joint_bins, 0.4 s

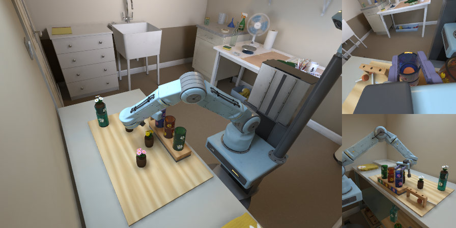R joints 8 50 -25 89 -82 126 94, 407 -297 174, -93 -33 -17, -34 94 0, 37. Torso joints 442. Base. Camera 790 405 762, -44 -65 -62, -85 52 6

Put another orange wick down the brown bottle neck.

126 130 124 120 126 134 118 129 128 128 128 128
